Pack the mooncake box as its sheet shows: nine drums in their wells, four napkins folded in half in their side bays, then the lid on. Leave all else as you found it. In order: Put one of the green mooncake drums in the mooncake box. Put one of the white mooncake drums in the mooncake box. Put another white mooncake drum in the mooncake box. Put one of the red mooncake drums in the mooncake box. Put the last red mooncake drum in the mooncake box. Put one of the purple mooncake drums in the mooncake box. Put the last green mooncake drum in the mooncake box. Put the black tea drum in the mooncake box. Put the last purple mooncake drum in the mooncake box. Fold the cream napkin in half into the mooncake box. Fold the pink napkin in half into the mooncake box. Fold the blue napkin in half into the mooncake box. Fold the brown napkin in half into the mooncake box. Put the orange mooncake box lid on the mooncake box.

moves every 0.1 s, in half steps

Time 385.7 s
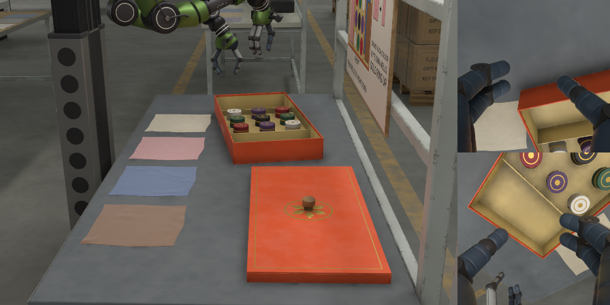C520 R530602802500600500440500420054t500464645i512535646m488535646e446564749 L499633859500600500596500473050t500534645i512467647m488467647e402569830

R408530459500490500500t500502500i500498500m500498500 L490500487500522500500
R395536452500488500500t500504500i500497500m500497500 L491500485500524500500
R388538449500488500500t500501500i500499500m500499500 L489500484500526500500
R383540448500486500500t500503500i500498500m500498500 L491500483500526500500i500501500
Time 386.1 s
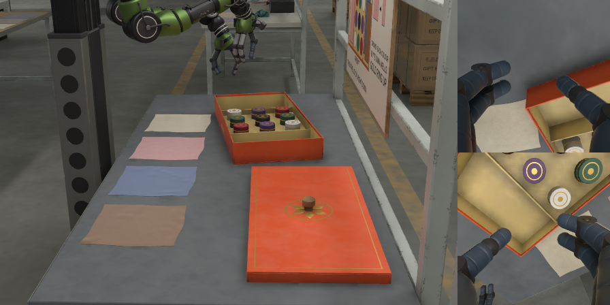C520 R514607795501600500445501416049t500467645i512533646m488533646e431569741 L498633857500600501592501460049t500533645i512467647m488468647e402569830

R382540447500486500500t500500501i500500501m500500501 L489500484500528500500
R382540447500486500500t500503500i500497500m500498500 L491500483500528500500t500496500i500503500m500503500
R382540450499486502500t500501500i500499500m500499500 L489500484500528500500t500500501i500501500m500501500
R385540456499486502500t500500499 L487500480500530500500t500499500
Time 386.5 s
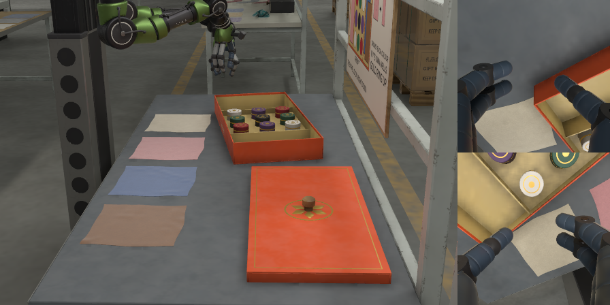C520 R495614787501600500452501412045t500469645i512531647m488532647e413572732 L496633854500600501584501446046t500532646i512469647m488469647e402569830

R388538465499486502500t500499500 L484500475500532500500t500501500
R394538477500484500500 L480502467498536499500
R399536487500484500500m500499500 L478502460498538499500
R402536500502482501500 L474504455500542500500
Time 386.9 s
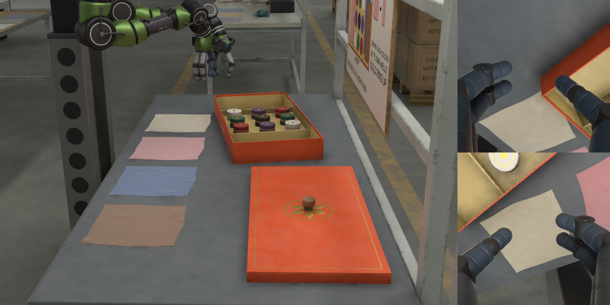C520 R478620783501600500460500408046t500468645i512531647m488532646e399571723 L493633849500600501572500431046t500532645i512469647m488469647e400568830

R405536508502482501500 L471504450500544500500
R406536514502480501500 L467504447500544500500
R409536516500480500500 L466506443499546502500
R408536518500480500500 L466506443499546502500
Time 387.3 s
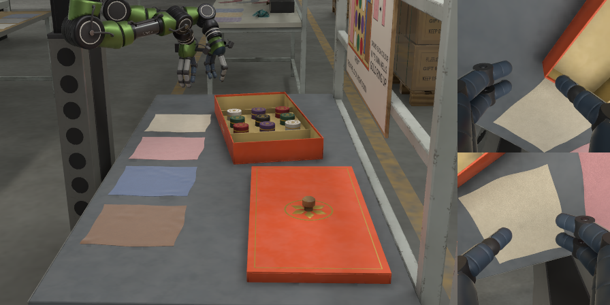C520 R463626785501600500470500405046t500468645i512531647m488531647e391569715 L488634840500600501553501415046t500532645i512469647m488469647e397567832

R410536519500482500500 L467506442498546499500
R413538521502482501500 L466508436498546499500
R415542525500482500500 L465512430500546500500
R420546532499484502500 L463516421499546502500
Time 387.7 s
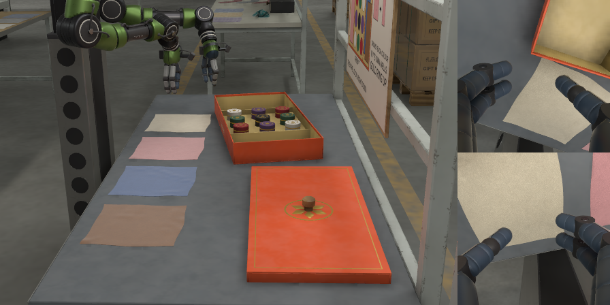C520 R449632789501600500480500402046t500468645i512531647m488531647e390567707 L483636830501600501529501404046t500532645i512469647m488469647e393566835

R424548540499484502500 L463520411499546502500
R432552546499486502500 L462526402499544502500
R438554548500488503500 L461532397499542502500
R446556544500490503500 L463538404500538500500
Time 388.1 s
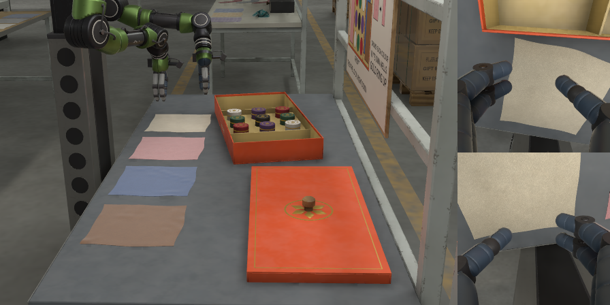C520 R438641796500600499487499401046t500468645i512531647m488531647e397567704 L477640814500600502505502400046t500532645i512469647m488469647e392566845

R457554540500492500500 L468542414500532500500
R468552531500494500500 L477546432499522502500
R477550523 L485550448499516502500
R486550515 L490552464
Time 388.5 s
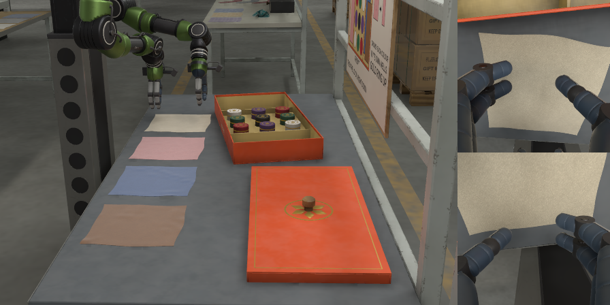C520 R433649801500600498490498400046t500468645i512531647m488531647e402569707 L473648803500600502492502400046t500532645i512469647m488469647e398567851

R494550508 L494554475
R498548506 L495554481
R499544504 L497552485
R499540502 L497546488
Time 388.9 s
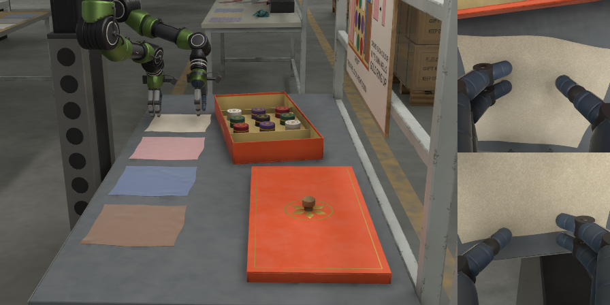C520 R433657802500600499491499400046t500468645i512531647m488531647e403570710 L473657800500600502491502400046t500532645i512469647m488469647e402568851

R499534502 L499538489
R499524502 L498528493
R499516502 L496520495
L498510496
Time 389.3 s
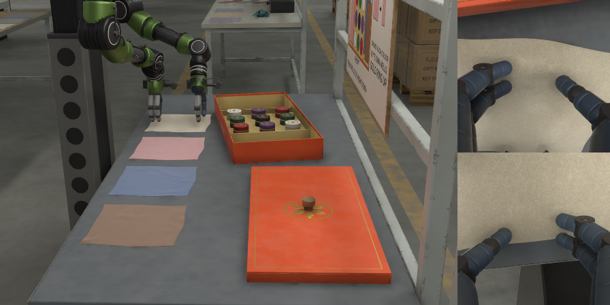C520 R433661802500600499490499400046t500468645i512531647m488531647e404570712 L472661799500600502491502400046t500532645i512469647m488469647e404569851

hold
R500502500
hold
R500500500
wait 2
L500500500
R499500502
L500502503
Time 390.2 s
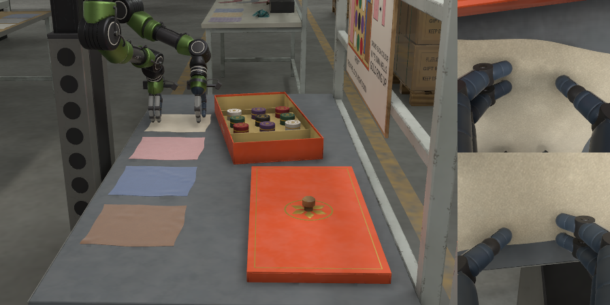C520 R433662802500600499490499400046t500468645i512531647m488531647e404570712 L472662799500600501491501400046t500532645i512469647m488469647e404569851

hold
R500500500
hold
R500500500
hold
R500500500
R500502500 L501502498
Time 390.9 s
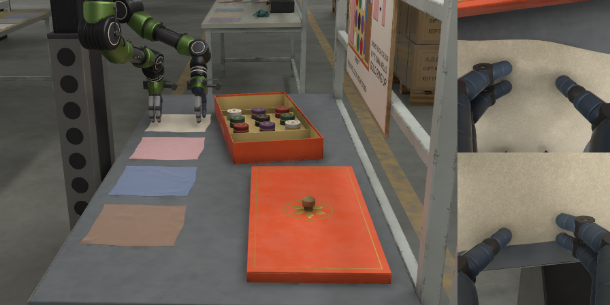C520 R433662803500600499491499400046t500468645i512531647m488531647e404570712 L473662799500600501491501400046t500532645i512469647m488469647e404569851

R503506500 L504504498
R506510499 L506508499
R506510499 L506508499
R506510499 L504508498
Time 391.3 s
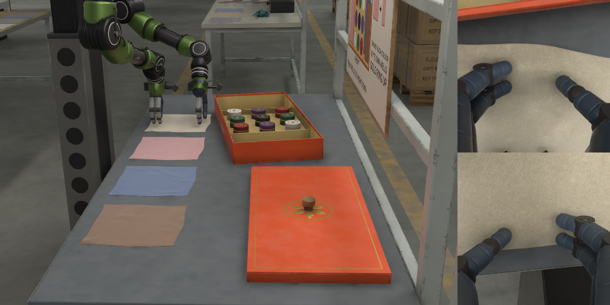C520 R434663802500600499491499400046t500468645i512531647m488531647e404570713 L474663799500600501491501400046t500532645i512469647m488469647e405570850

L503506500
hold
hold
R500500500
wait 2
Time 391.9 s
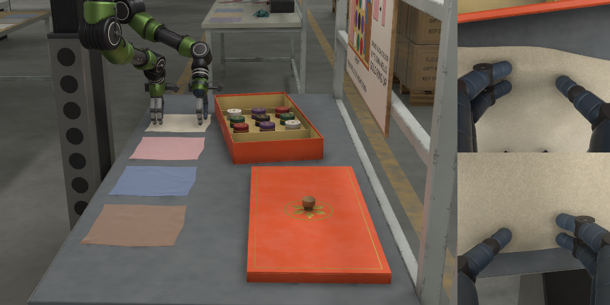C520 R435664802500600499490499400046t500468645i512531647m488531647e404570713 L474664799500600501491501400046t500532645i512469647m488469647e406570850

hold
R500502500 L498502499
R500504500
R498506499 L498504499
R498508499 L500506500
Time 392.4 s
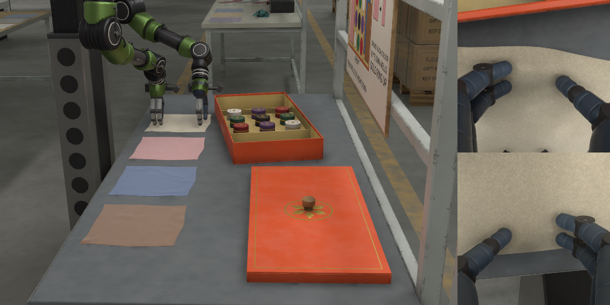C520 R435664803500600499490499400046t500468645i512531647m488531647e404571714 L474664799500600502491501400046t500532645i512469647m488469647e406570850

R498508499 L500506500
R498510499 L500506500
R498508499
R498506499i500499500
hold
Rt500501500i500497500m500497500
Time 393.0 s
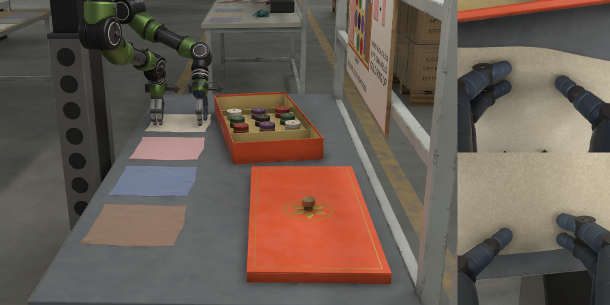C520 R435664803500600499490499400046t500468645i512532647m488532646e404570714 L474665799500600501491501400046t500532645i512469647m488469647e406570849

Rt500506499i500495499m500495499 Lt500494499i500505499m500505499
R498504499t500513497i500490498m500490498 L500502500t500488497i500510498m500510498
R498504499t500518495i500485497m500485497 Lt500483496i500513497m500513497
Rt500519494i500483496m500483496 L500502503t500482495i500514497m500514497
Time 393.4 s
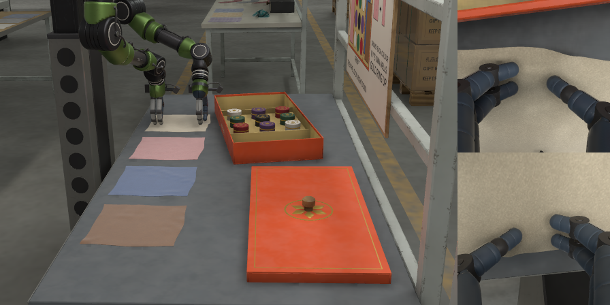C520 R435665802500600499491499400023t500482642i512522645m488523645e405571714 L474665798500600501491501400024t500520642i512478644m488478645e406570849

Rt500514496i500486497m500485497 L500502503t500488497i500511498m500511498
R499502502t500505499i500493499m500492499 Lt500511504i500493503m500493503
R498504499t500499503i500499502m500498502 L500502500
R498500499i500501502 L498498499i500489503
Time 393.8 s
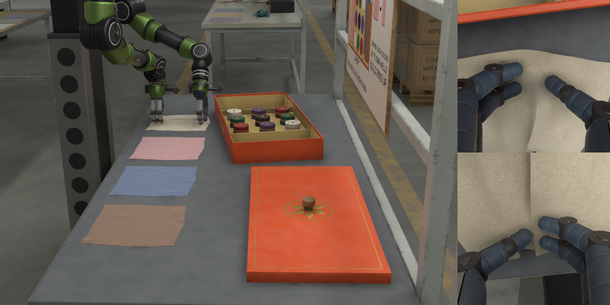C520 R435665803500600499491499400006t500489641i512513643m488513643e405571714 L474665799500600501491501400026t500522644i512479646m488479646e406570849

Ri500500501 Lt500508502i500491502m500491502
Rt500501501i500499501m500499501 Lt500507501i500492501m500492501
Rt500502500i500498500m500498500 Lt500508502m500493501
R500500500 Li500494501m500494501
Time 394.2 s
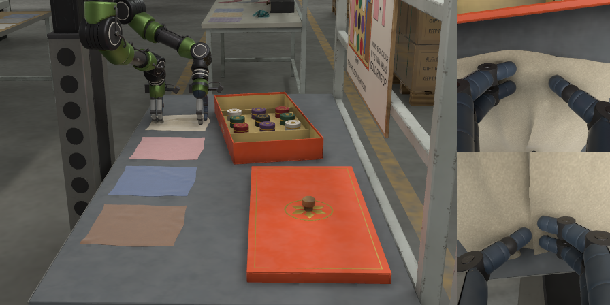C520 R435665802500600499491499400005t500489642i512512644m488512644e405571714 L474665799500600501491501400035t500525645i512473646m488473646e406570849

Ri500499501 Lt500508502m500495501
Rt500498501i500501501m500501501
Rt500500501i500499501m500500501 Lt500502501i500503500m500503500
R500502500t500508497i500493498m500493498 Lt500496499i500504499m500504499
R500504500t500517492i500486495m500486495 Lt500487496i500511497m500511497
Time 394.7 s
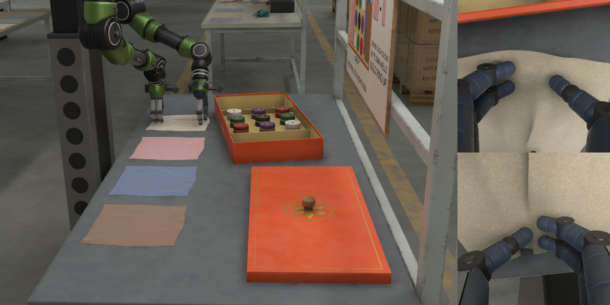C520 R435665802500600499491499400000t500493642i512510644m488509644e405571714 L474665799500600501491501400034t500525645i512473646m488473647e406570849

Rt500518491i500485494m500485494 Lt500479492i500517495m500517495
Ri500488495m500488495
Rt500510495i500490496m500489496 L500502500t500491498i500508499m500509499
Rt500492507i500504504m500504504 L500500500t500516507i500491504m500491504
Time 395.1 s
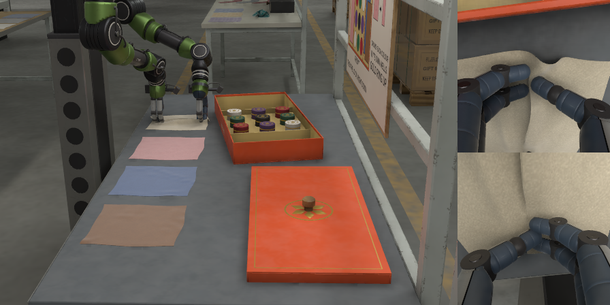C520 R435665802500600499491499400000t500499639i512504643m488504643e405571714 L474665799500600502491501400001t500506639i512488643m488488643e406570849

Ri500503504m500503504 Lt500519507
Rt500494505i500502503m500502503 Li500490503
Rt500499503i500499502m500499502 Lt500509502i500492502m500492502
Rt500500502i500498501m500498501 Lt500507501i500494501m500493501
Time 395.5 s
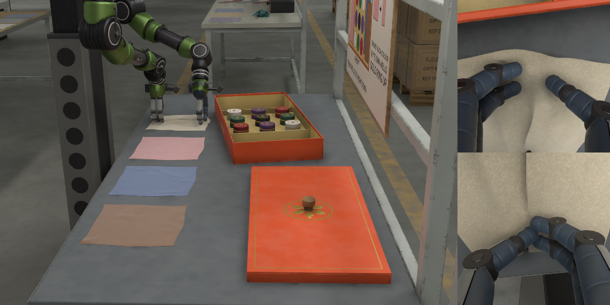C520 R435665803500600499490499400000t500496644i512505646m488505646e405571714 L474665799500600501491501400025t500521644i512479646m488479646e406570849

Rt500501502i500497501m500497501 Lt500507502i500494501
Rt500502501i500496500m500496500 Lt500503502i500498501m500498501
Ri500495500m500495500 Lt500498501i500503501m500503501
Rt500505498i500495498m500495498 Lt500497500m500504500
Rt500514492i500487494m500487494 Lt500496500i500505500m500505500
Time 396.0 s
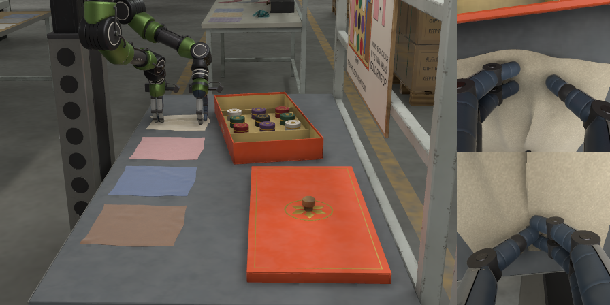C520 R435664803500600499490499400000t500497646i512504647m488504647e404570714 L474664799500600501491501400027t500521645i512478647m488477647e406570849

Rt500523485i500480489m500480489 Lt500495500i500506499m500506499
Rt500523485i500480489m500480489 Lt500496500i500506499
Lt500496500m500506499
L497504500t500495500i500506500m500505500
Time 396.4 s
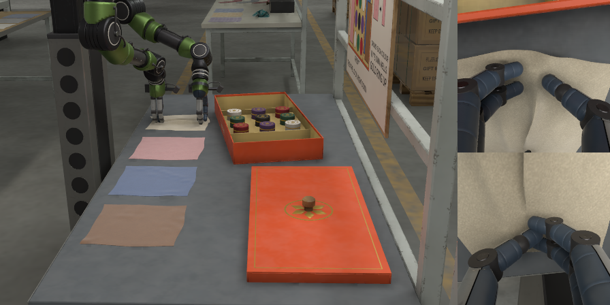C520 R435665802500600499490499400000t500501643i512502646m488503646e404571714 L474664798500600502491502400019t500517645i512481647m488483646e406570849

R499506502 Lm500504500
Lt500495500i500505500m500504500
Lt500495500i500506499m500505500
Lt500495500i500506499
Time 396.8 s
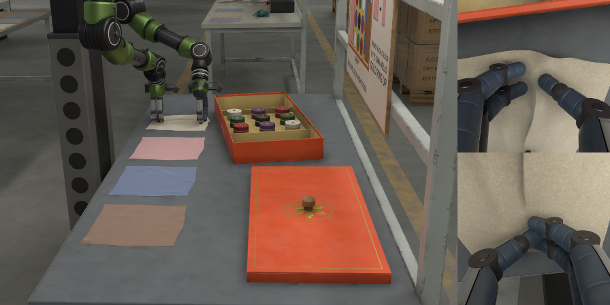C520 R435665802500600499491499400000t500501643i512502646m488503646e404571714 L474664798500600501491501400011t500513646i512483647m488487646e406570849

Lt500495500i500501500m500504501
Lt500494500i500499500m500505500
Lt500494500m500505500
Rt500519488 Lt500493500m500506500
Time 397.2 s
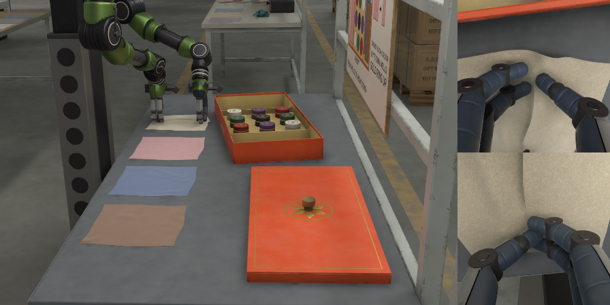C520 R435665802500600499491499400000t500501643i512502646m488502646e404571714 L474664798500600501491501400005t500510647i512485647m488492647e406570849

Lt500492499m500506500
Lt500491498m500507499
L498506506t500493497i500503499m500505498
Lt500485492i500511496m500512494
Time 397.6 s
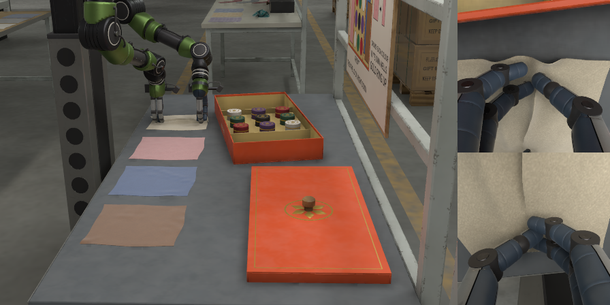C520 R435665802500600499491499400000t500501643i512502646m488502646e404570714 L474664798500600501491501400000t500506647i512485647m488494648e406570849

Lt500478486i500518493m500518490
Lt500476485i500519492m500521489
Lt500479487
hold
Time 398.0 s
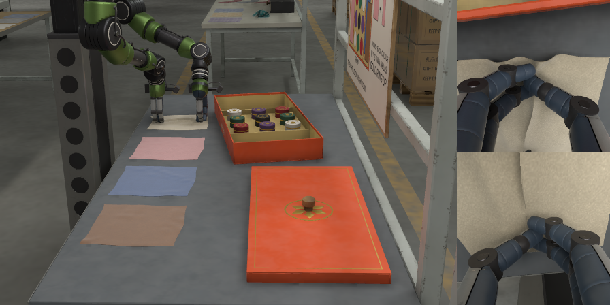C520 R435665802500600499491499400000t500501643i512502646m488502646e404571714 L474665799500600502491502400000t500497642i512493644m488498646e406570849

L500502500t500483489i500513494
L499504502
hold
hold
L500504500
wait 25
R499502502 L500500500
R499500502 L500498500
R499492502 L500490500
R499484502 L500482500
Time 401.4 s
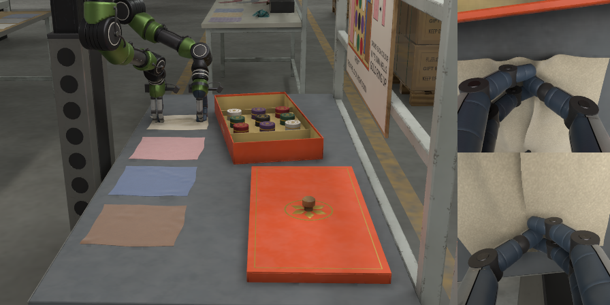C520 R435664802500600499491499400000t500501643i512502646m488502646e404571713 L474664799500600502491502400000t500497642i512494644m488498646e406570849

R499478502 L499476502
R500474500 L497474500
R500474500 L497472500
R498476499 L498474499
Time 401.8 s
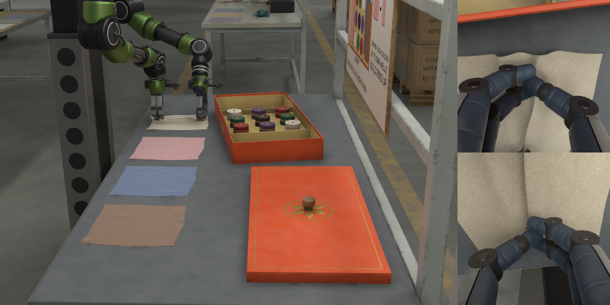C520 R435660803500600499490499400000t500501643i512502646m488502645e404570712 L474660799500600501491501400000t500497642i512494644m488498646e405569850

R498480499 L498478499t500485489m500517490
R498486499t500499500i500498499m500498499 L500486500
R500490500t500497501i500501500m500499500 L500492500
Rt500496501i500501500m500501500 Lt500489493i500508496m500513493
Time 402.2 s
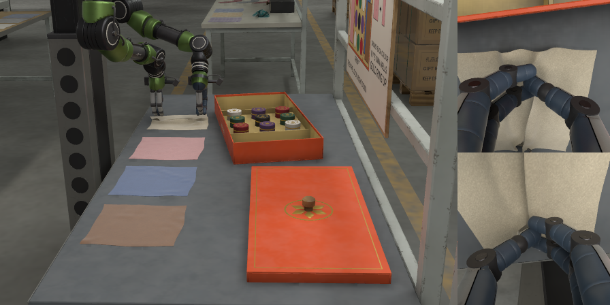C520 R435658802500600499491499400000t500498644i512503646m488503646e403570711 L474658799500600501491501400000t500498642i512494644m488499645e404569851

Rt500497500i500501500 Lt500495497i500503499m500507497
Lt500501500i500498501m500502499
Rt500499500i500499500 Lt500505502i500495502m500499501
Lm500499500
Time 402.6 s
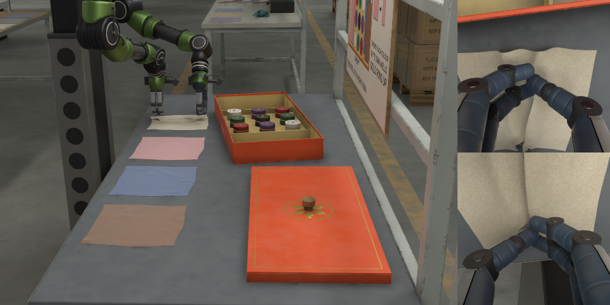C520 R435657802500600499491499400000t500497643i512503646m488503646e403570711 L474657799500600501491501400000t500501643i512491645m488497646e404569851

Rt500496501i500503501m500503501 Lt500507502i500493502m500496501
R497500500500498500500t500482503i500517502m500517502 L499498502500498500500t500522503i500483502m500481502
R497500500500496500500t500472503i500527502m500532502 L496498505500496500500t500536503i500471501m500468502
R496500499500494500500t500471501i500529500m500534500 L494498508500494500500t500536501i500471500m500466501
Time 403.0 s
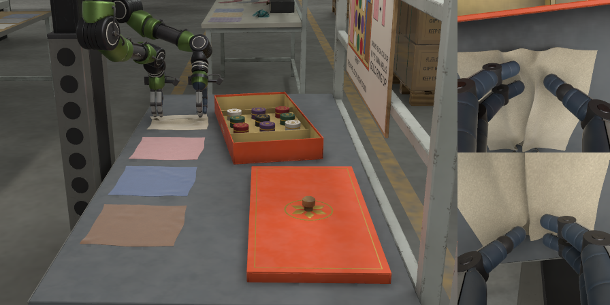C520 R434657802500600499492499400026t500478646i512520648m488522648e403570711 L474657799500600501492501400035t500526646i512471648m488477649e403569851

R496498499500492500500t500476499i500523499m500523499 L494498511500492500500t500527499i500479499
R494498498500492500500i500515499m500512499 L493498512500492500500m500483498
R494498498500492500500i500508499m500504499 L493498512500492500500
R494498498500492500500 L493498512500492500500t500502500m500495499
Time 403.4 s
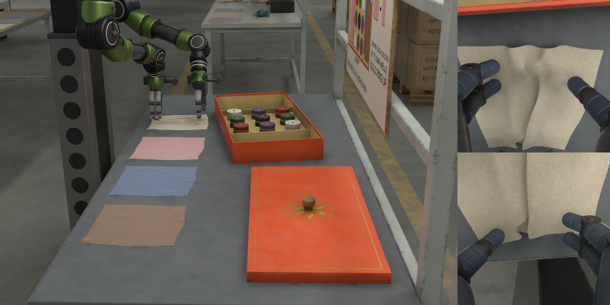C520 R434657802500600499496499400062t500459645i512539647m488539647e403570711 L473657801500600501496501400073t500546645i512456647m488456647e401568851

R496498499500492500500 L494498511500492500500
Rt500501501 Lt500499501m500501500
Rt500501500 Lt500499500m500501500
Lt500499500
hold
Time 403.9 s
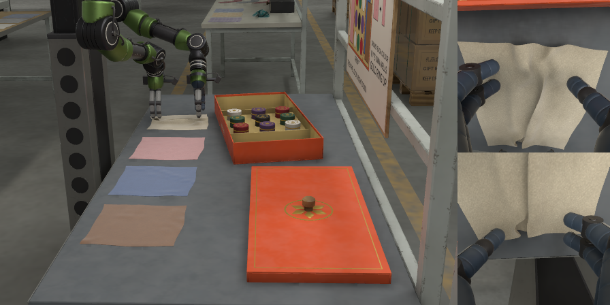C520 R433657802500600499499499400062t500460645i512539647m488539647e403570711 L472657802499600501499501400072t500545645i512456647m488456647e400568851

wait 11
R498504499 L499504502
R498510499 L499510502
R500516500 L498516499
R500520500 L498522499
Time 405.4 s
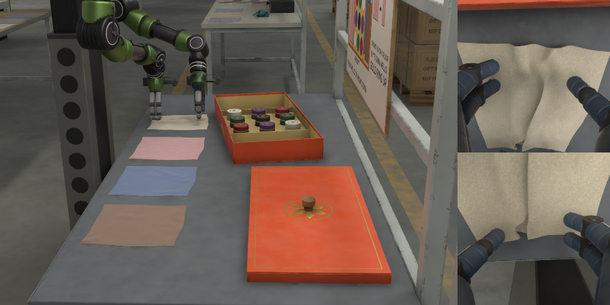C520 R433659802500600499499499400062t500460645i512539647m488539647e403570711 L472659802500600501499501400072t500545645i512456647m488456647e400568851

R500524500 L498524499
R498526499 L500526500
R498524499 L500522500
R498518499 L500518500
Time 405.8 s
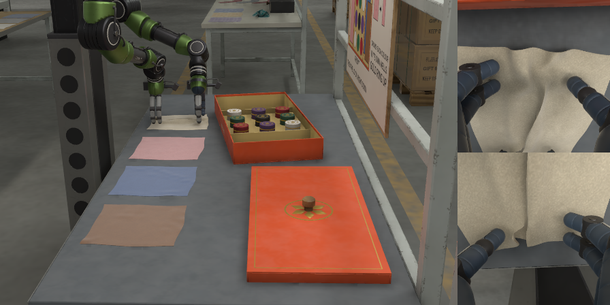C520 R433663802500600499499499400062t500460645i512539647m488539647e404570713 L472663802499600501499501400072t500545645i512456647m488456647e402569851

R500512500
hold
hold
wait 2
R497502500 L498502499
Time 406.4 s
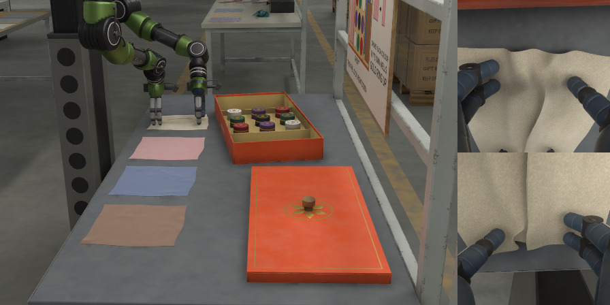C520 R434664802500600499499499400062t500460645i512539647m488539647e404570713 L472664802500600501499501400072t500545645i512456647m488456647e402569850

R498504499 L498504499
R498506499 L500506500
R498508499 L500506500
R500508500 L500506500
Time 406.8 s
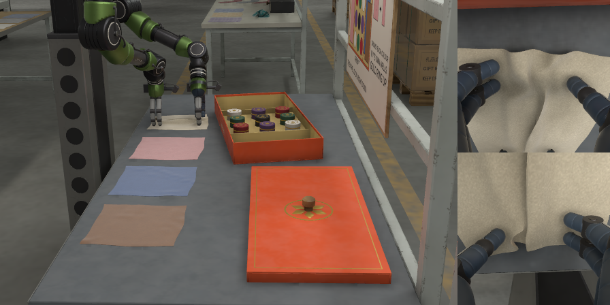C520 R433664802500600499499499400062t500460645i512540647m488540647e404570713 L472664802499600501499501400072t500545645i512456647m488456647e402569850

R498510499m500499500 L500506500
R498508499i500499500 L499506502
R498506499t500499501
hold
Rt500498501i500498500m500498500
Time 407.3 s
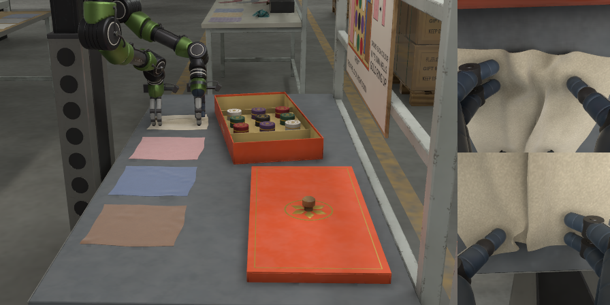C520 R433664802500600499499499400062t500461645i512540647m488540646e404570714 L472665802500600501499501400072t500545645i512456646m488456647e402569850

R498504499t500508500i500492500m500491500 L499504502t500491500i500509500m500508500
Rt500512500i500488500m500488500 Lt500488500i500512500m500512500
Ri500488500m500488500 Lt500488500i500512500
R500506497t500498500i500488500m500488500 L499504502t500502500i500512500m500512500
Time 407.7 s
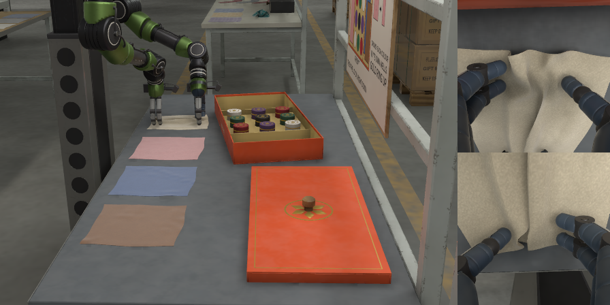C520 R433664803500600500499500400045t500467646i512530647m488530647e404571714 L472664802500600501499501400057t500538645i512465647m488463647e402569850

Ri500489500m500488500 Li500512500m500512500
Rt500511498i500494499m500494499 Li500512500m500513500
Rt500523494i500488496m500488496 Li500512500m500501500
Rt500532490i500483494m500483494 Lt500488499i500506498m500507498
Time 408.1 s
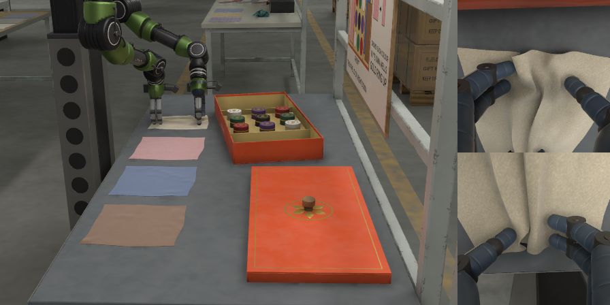C520 R433665802500600499499499400025t500478643i512520645m488521645e404570714 L472664803500600502499502400055t500542645i512472647m488468647e402569850

Rt500526490i500483494m500483494 L498502496t500477496i500512496m500515496
Rt500516494i500486496m500486496 Lt500469492i500518493m500520494
R500502500t500506500m500492499 L498502499t500473492i500517495m500519495
Rt500499504i500497501m500497501 L500502500t500481494i500516496m500516496
